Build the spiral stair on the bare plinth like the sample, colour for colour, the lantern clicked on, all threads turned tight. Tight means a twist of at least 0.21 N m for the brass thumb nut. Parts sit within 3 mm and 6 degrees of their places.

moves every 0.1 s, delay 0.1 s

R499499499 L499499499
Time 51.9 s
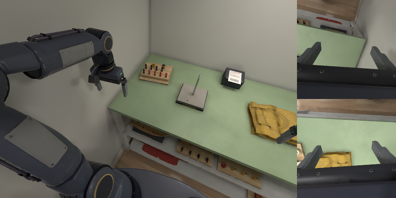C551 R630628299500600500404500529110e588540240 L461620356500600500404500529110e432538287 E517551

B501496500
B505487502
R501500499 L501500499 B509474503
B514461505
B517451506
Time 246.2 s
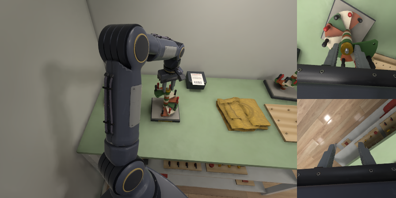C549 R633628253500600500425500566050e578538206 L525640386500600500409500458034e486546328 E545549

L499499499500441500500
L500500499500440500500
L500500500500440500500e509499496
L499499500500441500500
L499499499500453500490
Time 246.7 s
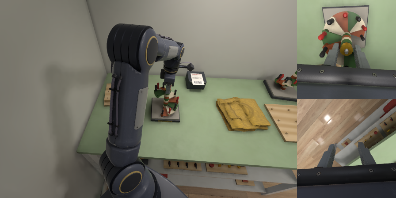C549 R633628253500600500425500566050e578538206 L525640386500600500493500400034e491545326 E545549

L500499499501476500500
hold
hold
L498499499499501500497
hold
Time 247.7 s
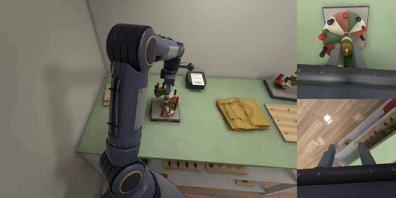C549 R633628253500600500425500566050e578538206 L525640386500600500473500404026e490545326 E545549

L499500500500560500500
L499500500500560500500
L499500500500559500500
L499499500500559500500
L499499501500558500500
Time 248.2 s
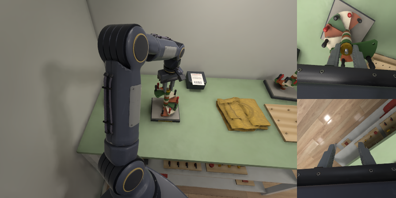C549 R633628253500600500425500566050e578538206 L525640386500600500403500477026e485546329 E545549

L500499501500559500500
L500500501500560499500
L500500501500560499500
L500499500501560499500
L501499500501559500500
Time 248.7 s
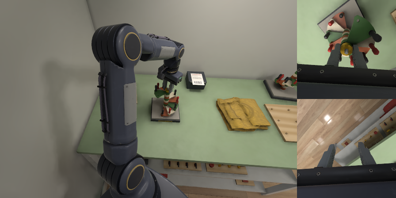C549 R633628253500600500425500566050e579538206 L525640386500600499432500573026e481547331 E545549

L501499500500560500500
L501499500500559500500
L501499500500559499500
L501499499500560499500
L501499499500560499500
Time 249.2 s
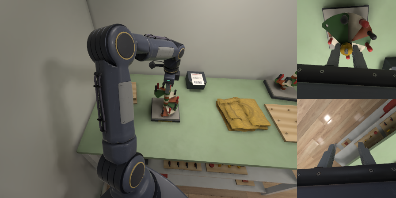C549 R633628253500600500425500566050e579538206 L525641386499600500530500595026e477549333 E545549

L501499499500559499500
L501499499500558500500
L501499499500552500500
L501499498500536499500
L500499498500525499500
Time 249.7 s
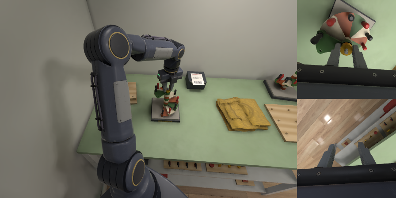C549 R633628253500600500425500566050e579538206 L525641386500600500596500528026e474551335 E545549

L500499498500520500500
L500499498500519500500
L500499498499520500500
L500499498499528500500
L500500498500543500500
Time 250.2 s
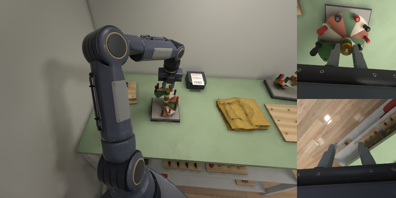C549 R633628253500600500425500566050e578538206 L525641386500600500600500491026e473551336 E545549

L500500498500542500500
L500499498500524500500
hold
hold
L499499498500499500508
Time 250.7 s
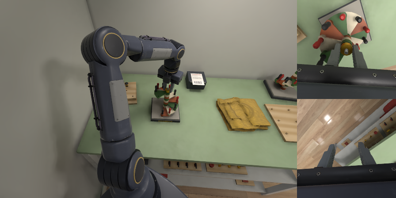C549 R633628253500600500425500566050e578538206 L525641386500600500585500448026e471552337 E545549

hold
hold
hold
L499500499500495500500
L499500500500475500500
L500500500500454500500
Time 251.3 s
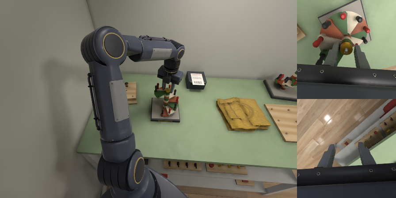C549 R633628253500600500425500566050e578538206 L525641386500600500588500453034e471552337 E545549

L500498499500442500500
L500499499500439500500
L499499499500438500500
L499499499500439500500
L499499500501438500500
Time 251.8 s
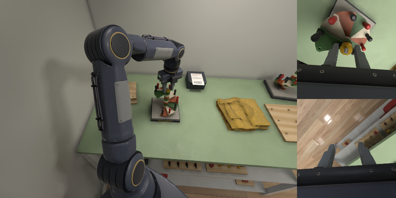C549 R633628253500600500425500566050e578538206 L525641386500600500586500552034e474550335 E545549

L500499499501438500500
L500500499500439500500e505498498
L500499499500438500500
L499500500500438500500
L500499499500439500500
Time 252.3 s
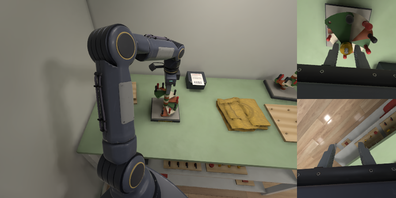C549 R633628253500600500425500566050e578538206 L525641386500600500493500600034e478549333 E545549

L499499499500439500500
L499499499500439500500
L499499499500439500500
L500500499500439500500
L500500499501439500500
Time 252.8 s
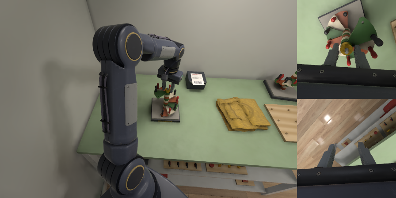C549 R633628253500600500425500566050e578538206 L525641386500600500408500540034e482547331 E545549

L499499499501443500483
L499499499500463500500
L499499500500485500500
hold
L499499499
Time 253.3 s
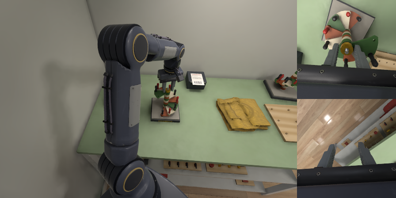C549 R633628253500600500425500566050e578538206 L525641386500600500403500475034e485546329 E545549

hold
hold
hold
hold
hold
L500499499500504500500
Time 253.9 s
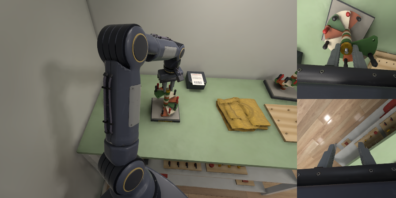C549 R633628253500600500425500566050e578538206 L525641386500600500403500475025e485546329 E545549

L500499499500523500500
L500500499500544500500
L500500499500555500500
L500500499500557500500
L500500499500557500500
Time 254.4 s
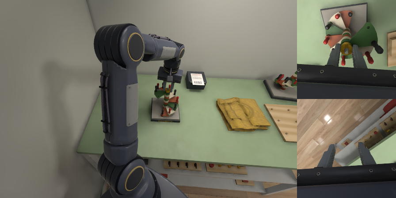C549 R633628253500600500425500566050e579538206 L525641386500600500407500536025e483547330 E545549

L500499499500558500500
L500499499499559500500
L500500499500557500500
L500500499500557500500
L500500499500557500500
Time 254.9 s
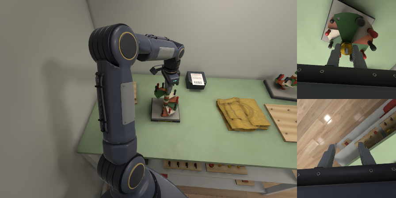C549 R633628253500600500425500566050e579538206 L525641386500600500483500598025e479548332 E545549

L500500499500557500500
L500500499500554500500
L500499499500544500500
L500499499500532500500
L500499499500523500500
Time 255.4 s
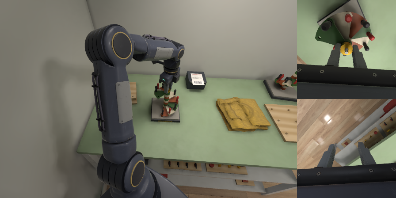C549 R633628253500600500425500566050e579538206 L525641386500600500566500575025e476550334 E545549

L500499499500522500500
L500499499500522500500
L500499499500522500500
L500499499500522500500
L500499499500521500500
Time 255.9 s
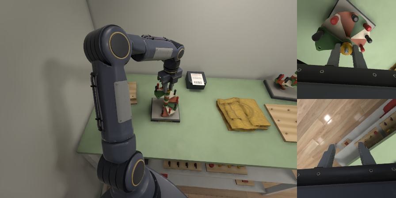C549 R633628253500600500425500566050e579538206 L525641386500600500589500545025e474550335 E545549

L500499499500514500500
L500499499500506500500
hold
hold
L500499499500479500500
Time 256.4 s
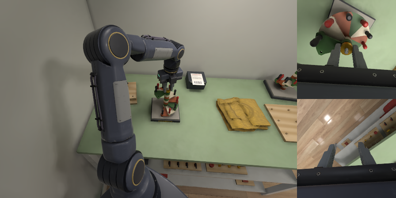C549 R633628253500600500425500566050e579538206 L525641386500600500595500530025e474551335 E545549

L500499499500457500500
L500499499500445500500
L500499499500445500500
L500499499500445500500
L500499499500444500500
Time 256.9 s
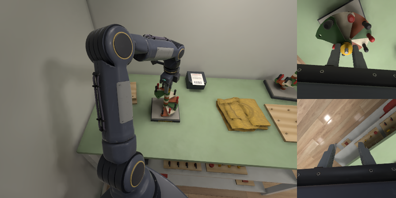C549 R633628253500600500425500566050e579538206 L525641386500600500548500588025e476549334 E545549

L500499499500444500500
L500499499500444500500
L500499499500446500500
L500499499500445500500
L500499499500445500500
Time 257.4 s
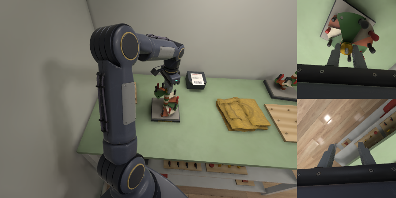C549 R633628253500600500425500566050e579538206 L525641386500600500453500588025e480548332 E545549

L500499499500448500510
L500499499500465500509e502500499
hold
hold
hold
